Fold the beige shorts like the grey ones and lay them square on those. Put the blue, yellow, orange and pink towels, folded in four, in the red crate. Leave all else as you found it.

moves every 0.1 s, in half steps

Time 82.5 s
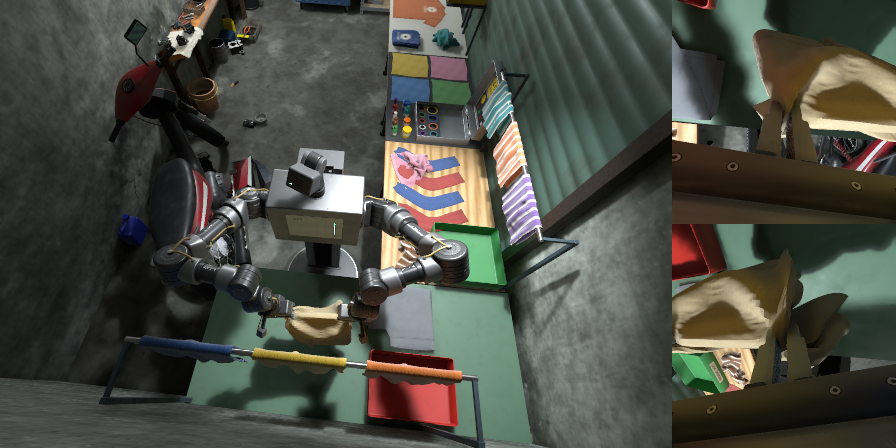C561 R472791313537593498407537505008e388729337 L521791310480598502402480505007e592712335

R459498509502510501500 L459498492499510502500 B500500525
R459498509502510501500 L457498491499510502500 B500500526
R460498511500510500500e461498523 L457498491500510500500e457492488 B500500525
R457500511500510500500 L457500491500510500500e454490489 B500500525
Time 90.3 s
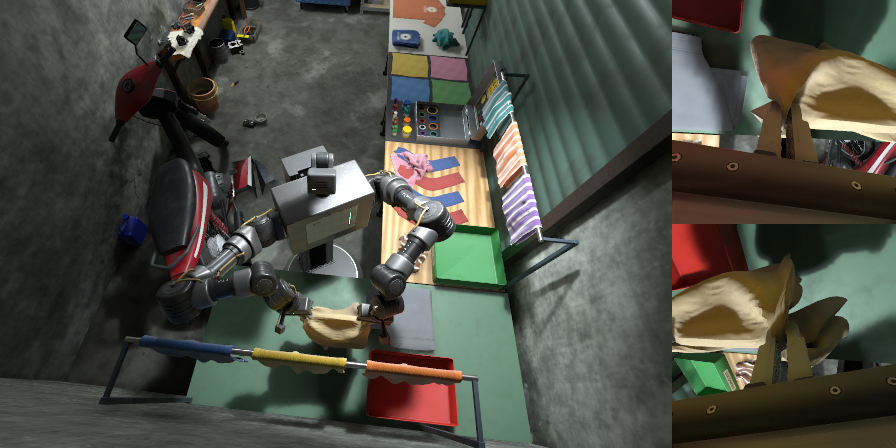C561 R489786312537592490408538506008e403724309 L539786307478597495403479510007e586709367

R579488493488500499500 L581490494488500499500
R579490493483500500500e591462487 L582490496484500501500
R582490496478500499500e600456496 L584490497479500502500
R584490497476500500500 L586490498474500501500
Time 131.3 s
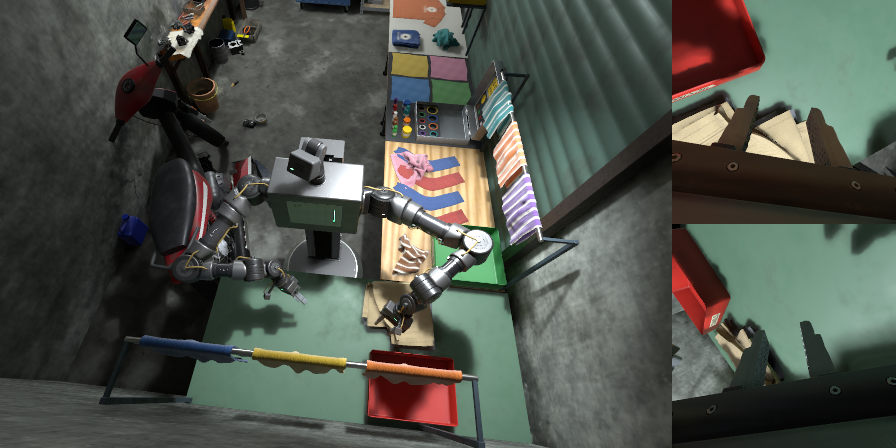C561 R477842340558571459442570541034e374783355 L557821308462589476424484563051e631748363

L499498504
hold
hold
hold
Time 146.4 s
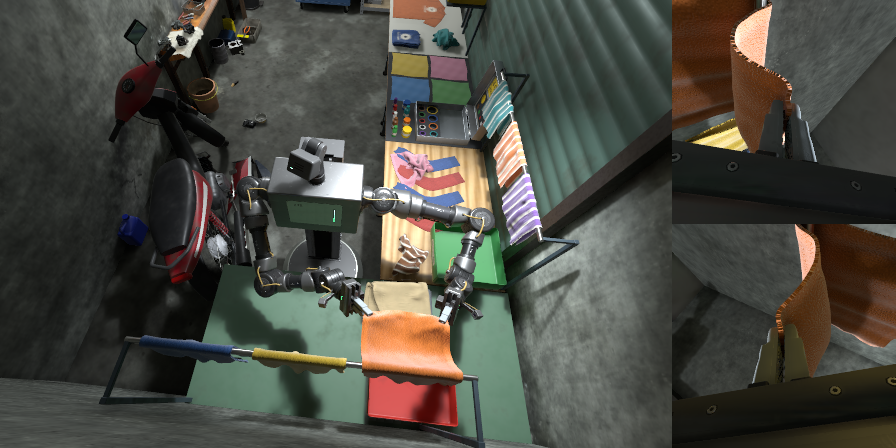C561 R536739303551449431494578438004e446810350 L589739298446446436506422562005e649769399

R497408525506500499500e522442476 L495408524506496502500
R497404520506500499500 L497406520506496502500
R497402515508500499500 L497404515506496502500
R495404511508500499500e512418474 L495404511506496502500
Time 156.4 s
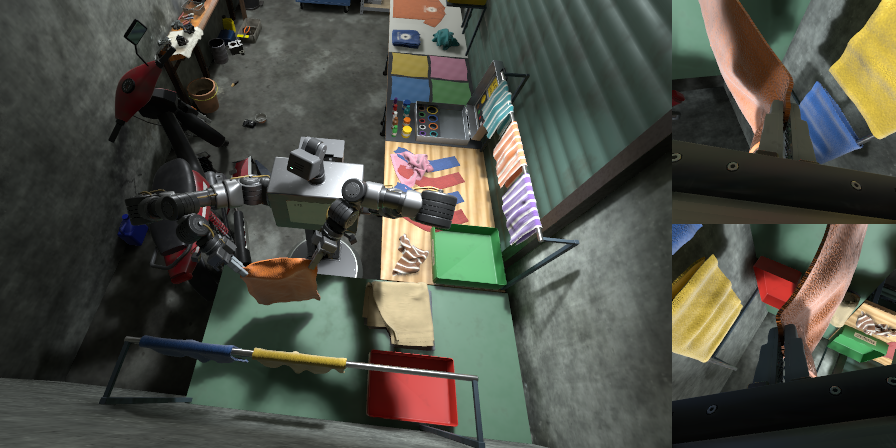C561 R437750338563567460490557581004e347736391 L490750344453570446510443418005e580691365

hold
hold
hold
L502500501
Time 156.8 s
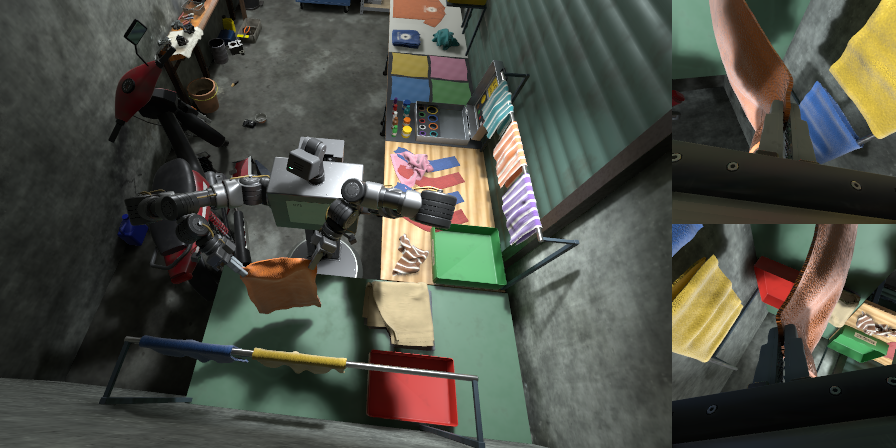C561 R437750338563567460491558581004e347736391 L490750344453570446510443418005e580691365

hold
hold
hold
hold
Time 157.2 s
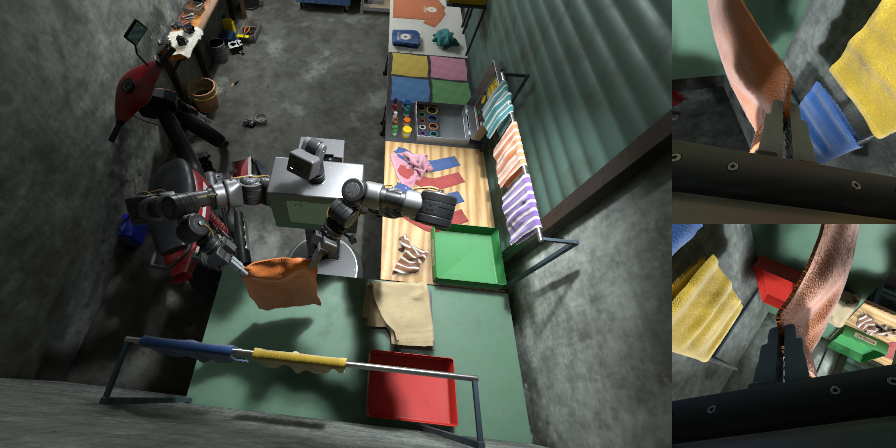C561 R437750338563567460491558581004e347736391 L490750344453570446510443419005e580691365

hold
hold
hold
hold
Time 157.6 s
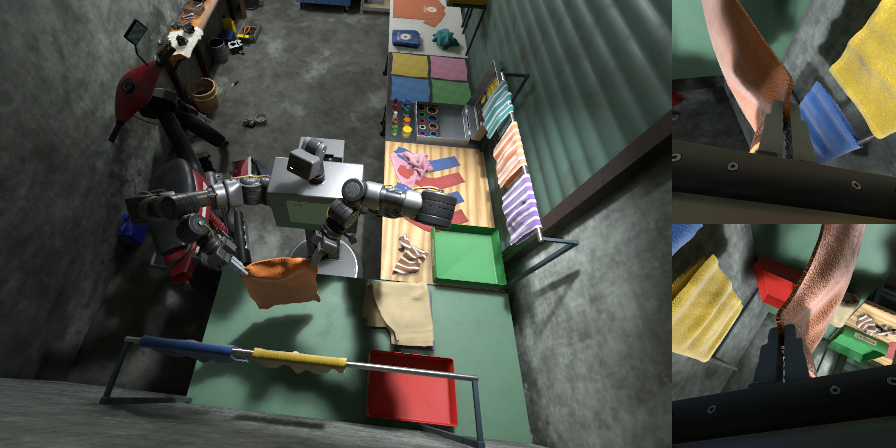C561 R437750338563567460491558581004e347736391 L490750344453570446510443419005e580691366

hold
hold
hold
hold
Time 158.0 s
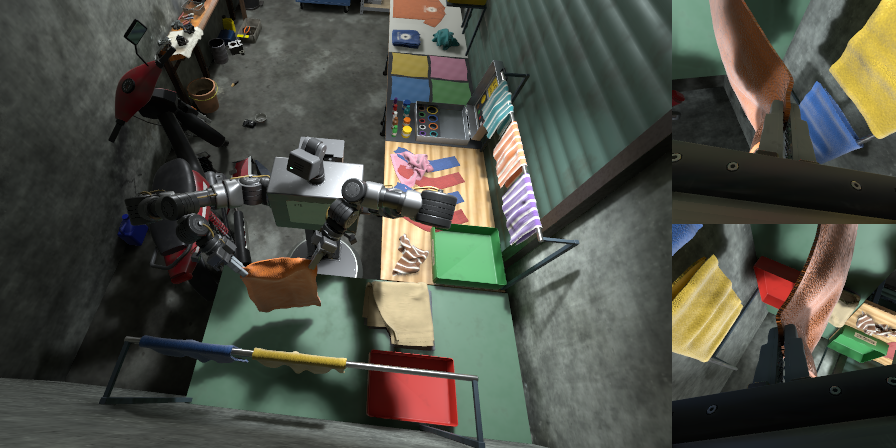C561 R437750338563567460491558581004e347736391 L490750344453570446510443419005e580691366

hold
hold
hold
hold
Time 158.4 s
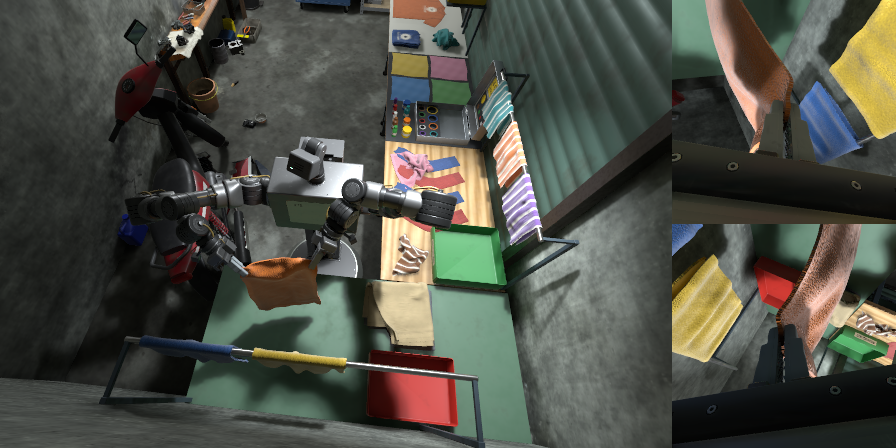C561 R437750338563567460491558581004e347736391 L490750344453570446510443419005e580691366

hold
hold
hold
hold
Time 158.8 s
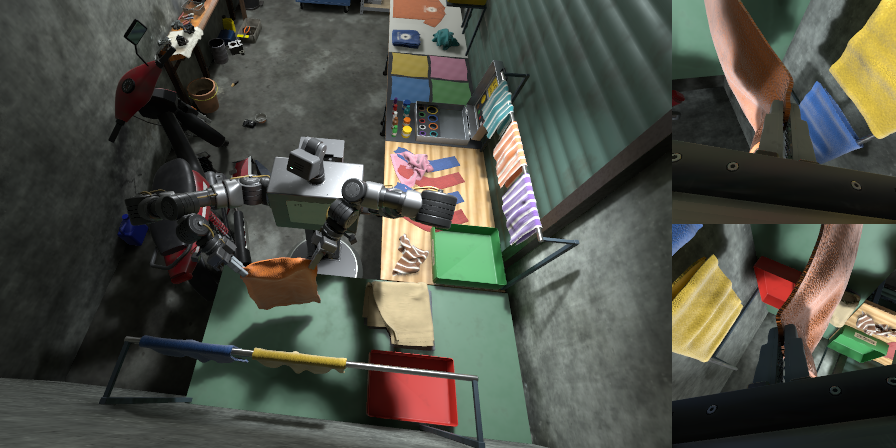C561 R437750338563567460491558581004e347736391 L490750344453570446510443419005e580691365

hold
hold
hold
hold
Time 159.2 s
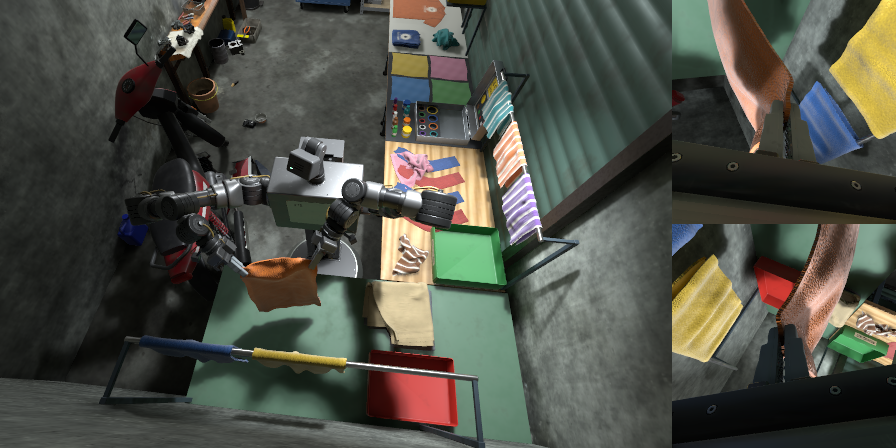C561 R437750338563567460491558581004e347736391 L490750344453570446510443419005e580691365

R496514502 L502514504
R492532504499500502500 L505532506498500499500
R491550506497500500500 L505550506497500500500
R488558506e478534524 L503560510496502499500e480476525
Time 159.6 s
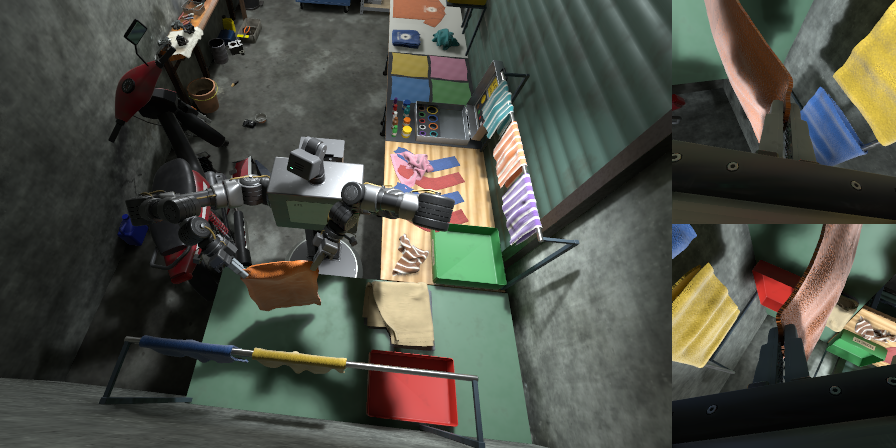C561 R436757339563566459490559580004e345740392 L491757345453569445510442419005e578692364

R490546503498500499500 L497560515499504494500e469430596
R495526504 L498540513500504493500e459404658
R498514506497500500500 L506508502500498500500e460416681
R500512503 L512488494498496506500e479454628
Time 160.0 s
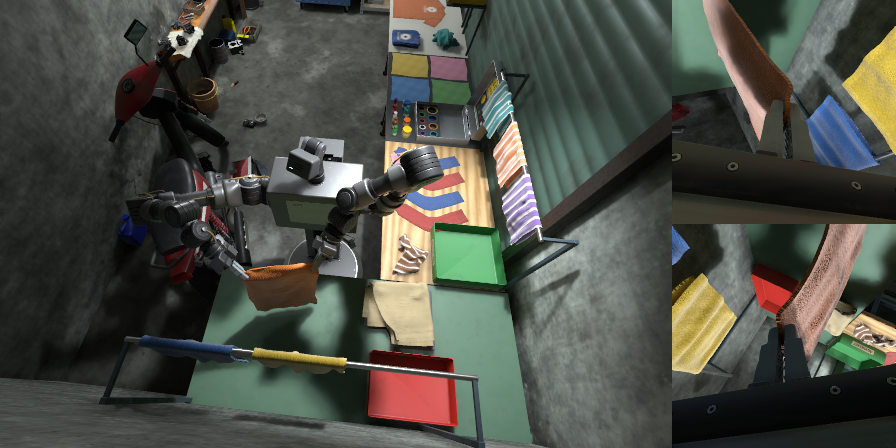C561 R435763339563565458491560579004e342744395 L491764346454569444508440420005e570676391

R503512500 Le494484555
R504514495500500500500 L506498492
R500516493 L502502494502500501500
R497514498 L498500499
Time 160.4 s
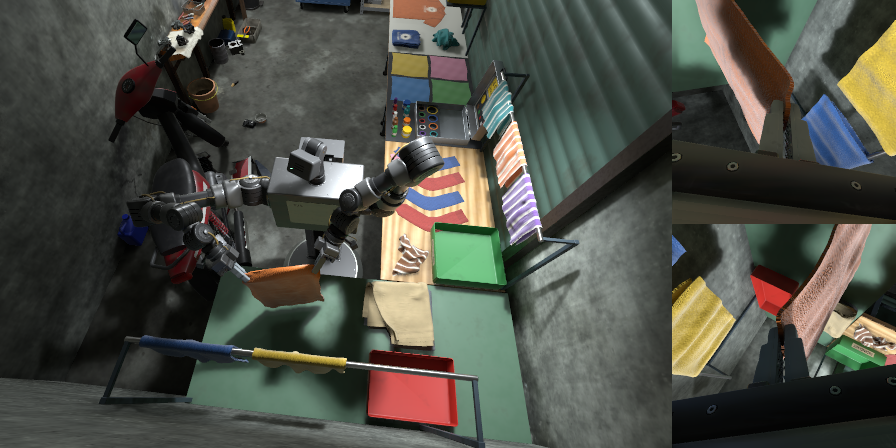C561 R435766338563565458490560579004e342746395 L492763345453568444510441420005e569674397

R498512503
hold
hold
hold
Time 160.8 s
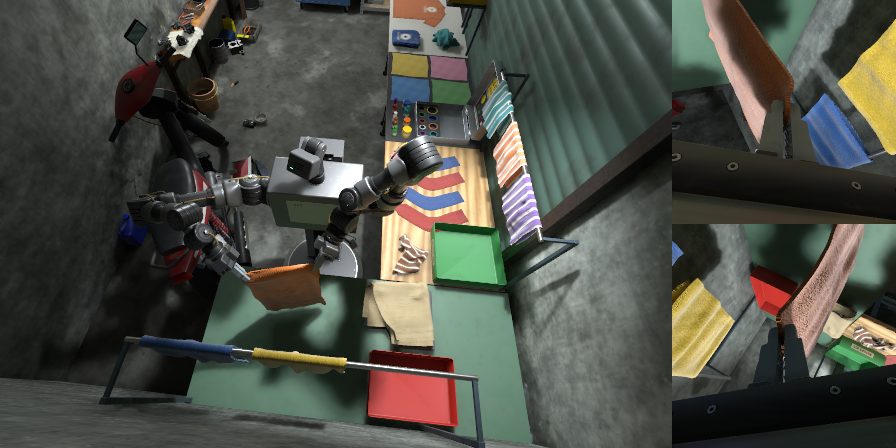C561 R435767339563565458491560579004e341747396 L491763346453568444510440420005e569674397

R498500499
hold
hold
hold
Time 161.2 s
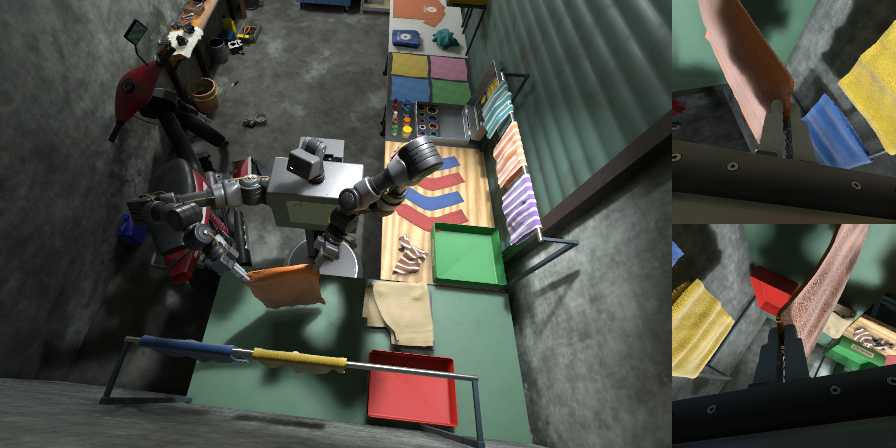C561 R435767339563565458491560579004e341747396 L491763346453568444510440420005e569674397

hold
hold
hold
hold
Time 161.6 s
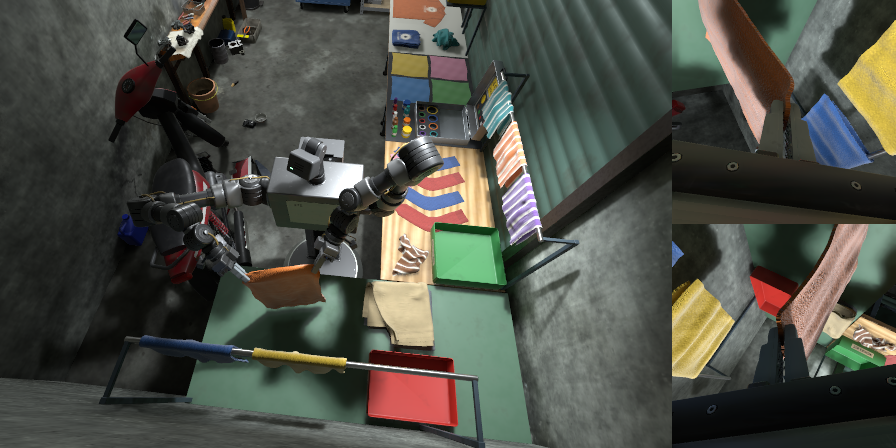C561 R435767339563565458491560579004e341747396 L491763346453568444510441420005e569674397

hold
R500500500
hold
hold
hold
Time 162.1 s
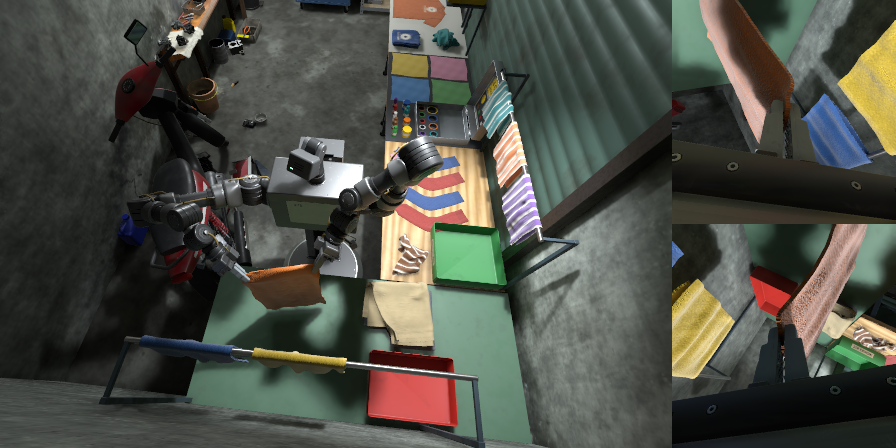C561 R435767339563565458491560579004e341747396 L491763346453568444510441420005e569674397

hold
hold
hold
hold
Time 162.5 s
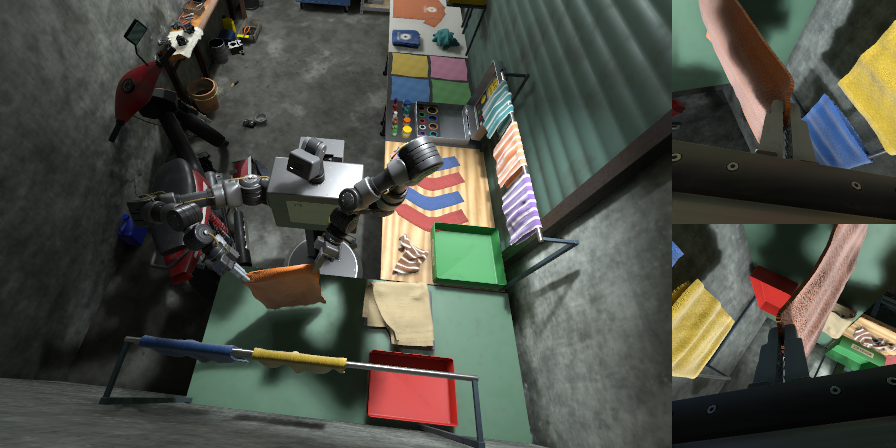C561 R435767339563565458491560579004e341747396 L491763346453568444510440420005e569674397

hold
R500502490 L501508491e503508475
R498506479 L503520480e506516445
R499514464502500501500 L503534465503500500500e509530413
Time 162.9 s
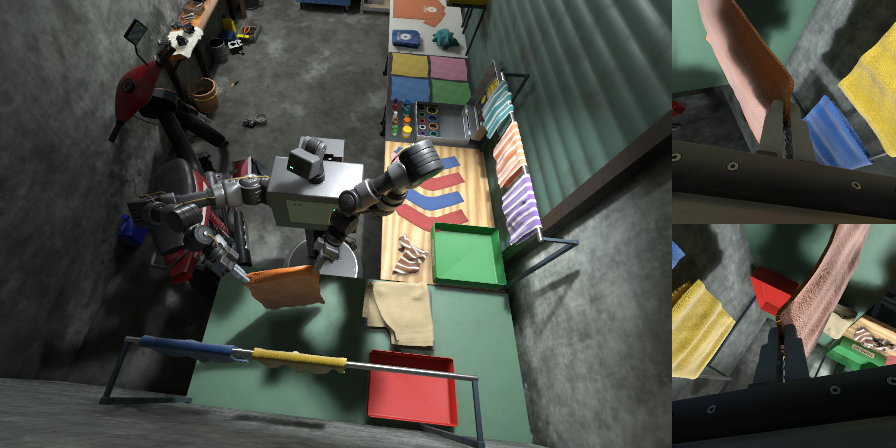C561 R435768338563565458491560579004e342747395 L491764345453568444510440420005e570675392

R499522454 L504542454e511542397
R501530451 L506546450498500499500e504548399
R503536452496500499500 L507548453496500499500e494544416
R505544456493500500500 L506548458493500500500
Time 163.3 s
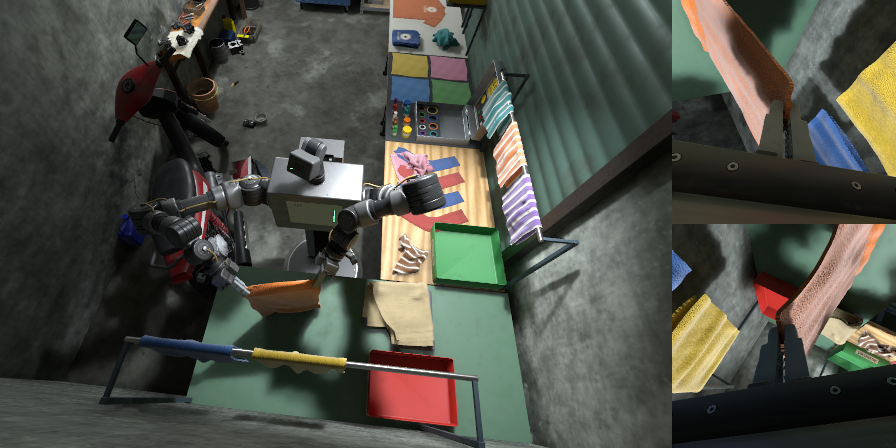C561 R435773329563566459490560580004e343750389 L492773335453568444509441420005e570684372

R503550458493502500500 L507548460491500499500
R503552455493502500500 L506548458491500499500
R504550454491500499500 L509548454491500499500
R507548453490500497500 L508548451491500499500
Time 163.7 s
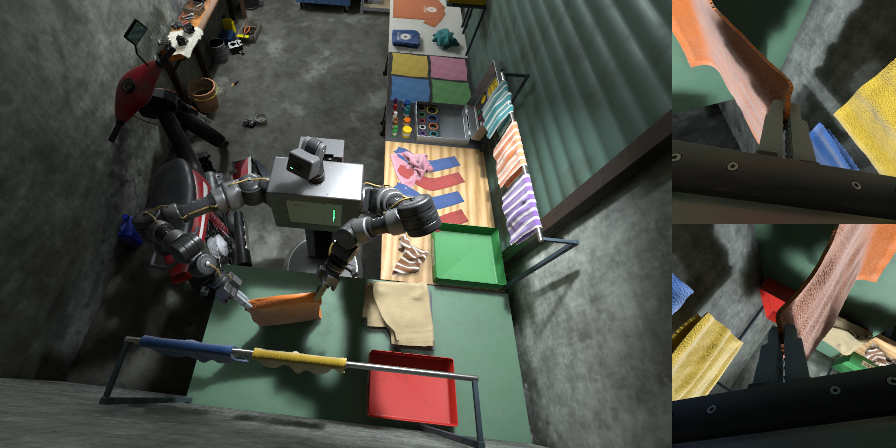C561 R436784318563563455491564576004e345757385 L493784325454565440508436424005e568693359

R506546455490500497500 L509548454490500500500
R504546454490502500500 L507546456490498500500
R504546454490502500500 L507546453488498499500
R504544454488500499500 L507544453490500497500
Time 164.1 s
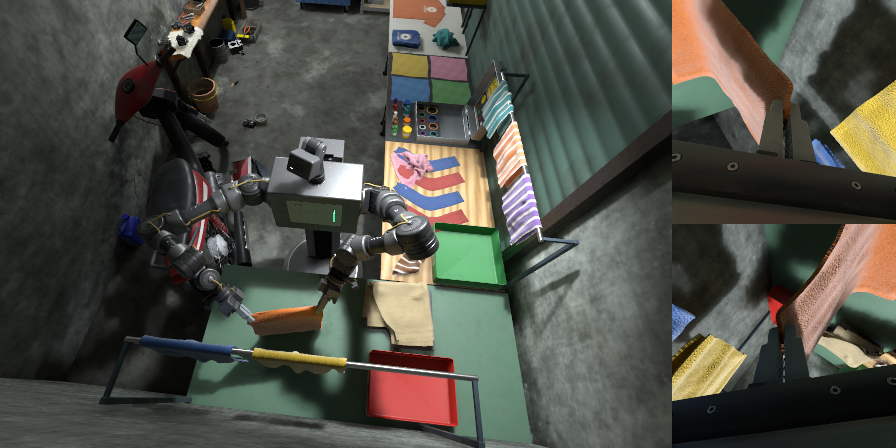C561 R437794309564559451491569572004e346764382 L494794316454561435509431428005e568704348

R505546452490500497500e509530487 L508546451490500497500e515562456
R505544452491500499500 L508546451491500499500e519564460
R505544452491502499500 L508546451492500501500
R505544452491502499500 L508544451492500501500e545588459
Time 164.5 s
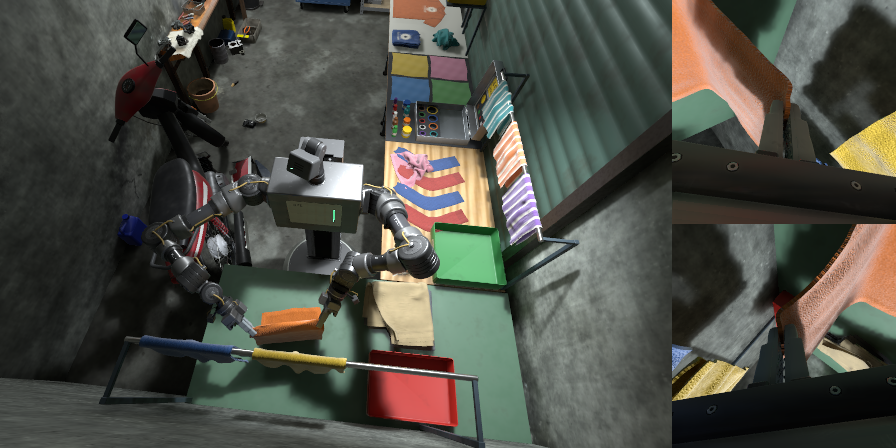C561 R438803299564555447492573567004e349770378 L496804306455558432508427432005e572718339

R505546452493500500500 L508544451493500500500e549594464
R505544452493500500500 L508544451493500500500
R505544452493502500500 L508544451493500500500
R505542452493502500500 L507542453493500500500
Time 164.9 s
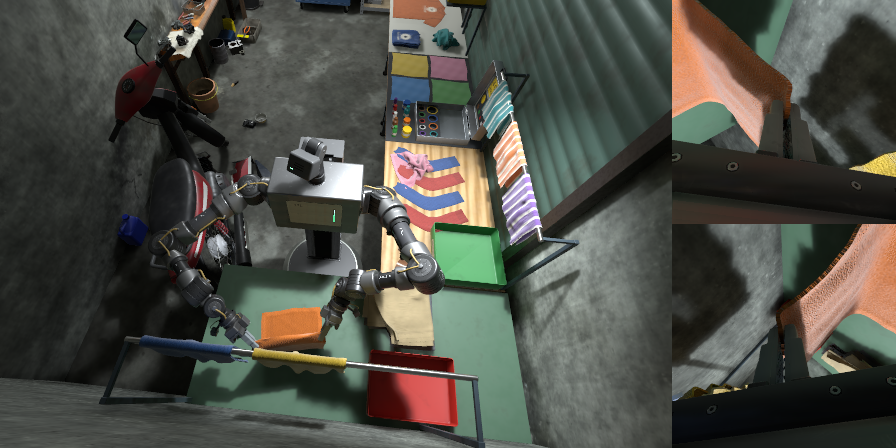C561 R440813289564553445492576564004e353777374 L497813296455555430507424436005e581736333

R504540454493500500500 L506540455493500500500
R501534461494500498500 L505532459
R501524471 L505524469496500499500
R501512486 L502510484
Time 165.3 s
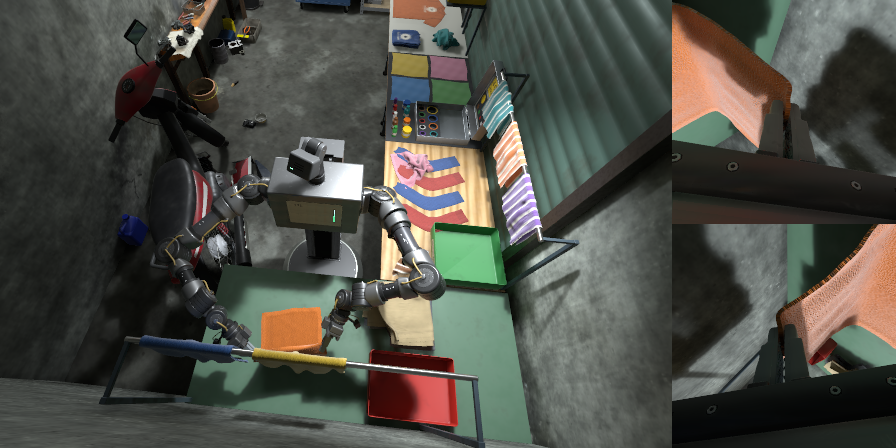C561 R441821281565551443493578562004e357782370 L498821288456553428507422438005e585747331

R501502496 L501502496497500500500
hold
hold
hold
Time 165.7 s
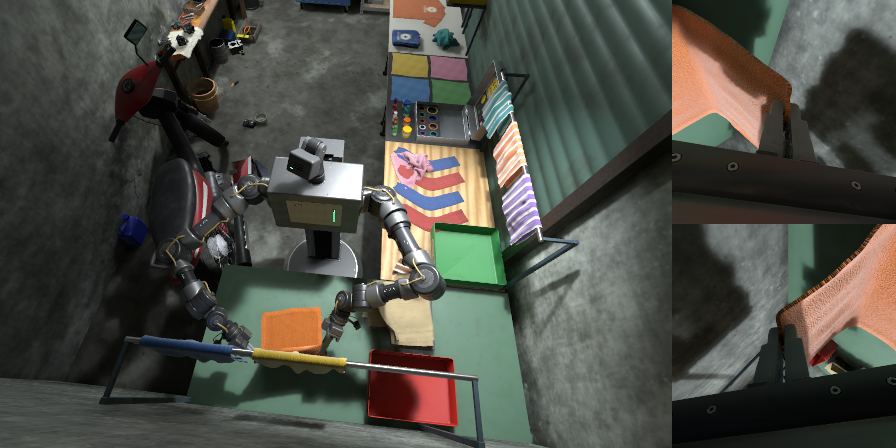C561 R441821280565550443493579561004e358783369 L498821287455552427507421439005e585748331

hold
hold
hold
hold
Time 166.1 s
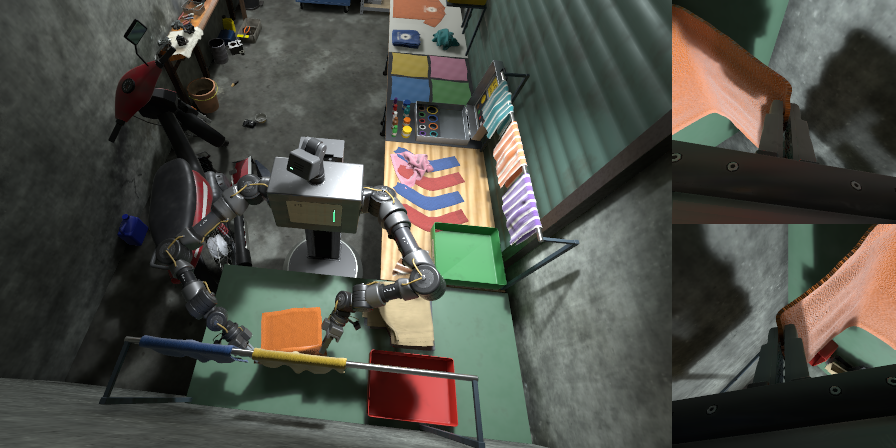C561 R441821280565550443493579561004e358782369 L498821287455552427507421439005e585748331

hold
R499500502 L500500503e497494500
R498504513502500501500 L501502513503500500500e493492500
R496508526503500502500 L498506526504500501500e491494499
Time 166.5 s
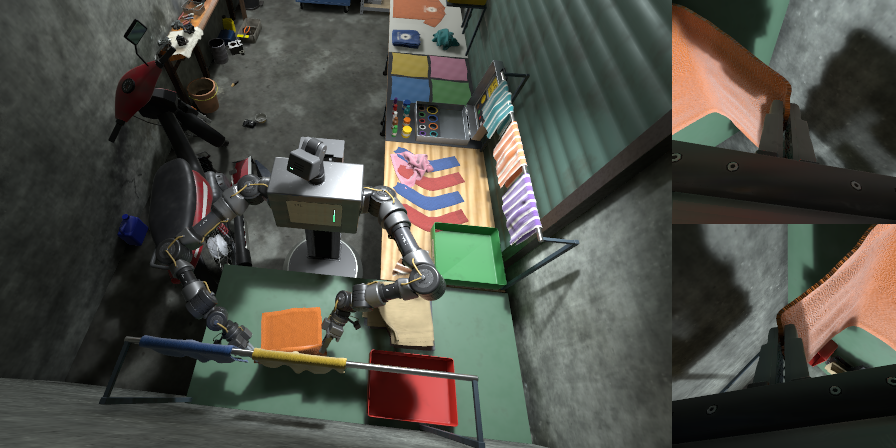C561 R441821281565551443493578562004e357783370 L498821288455553428507422438005e585747331

R493512540506500502500 L495514541507500500500
R494518552510500500500 L494520552509500501500
R493524557512500501500 L494524555512500501500
R494528555512500501500 L496526554512500501500
